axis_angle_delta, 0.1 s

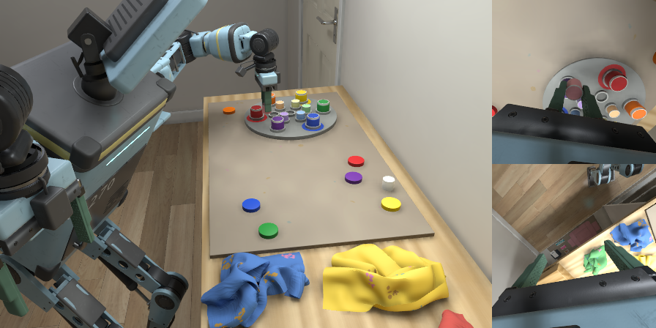R 342 -403 1125, 0 0 -100, 0 100 0, 110. L 324 544 913, 0 -1 -100, -51 86 -1, 29. Base. Camera 700 -668 1484, -30 79 -53, 95 32 -6

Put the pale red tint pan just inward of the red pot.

right position: 0.0 0.0 0.0
left position: -0.4 5.3 0.2; rotation: 1.00 -0.04 -0.08 0.4; gripper: 0.0
base: 0.0 0.0 0.0
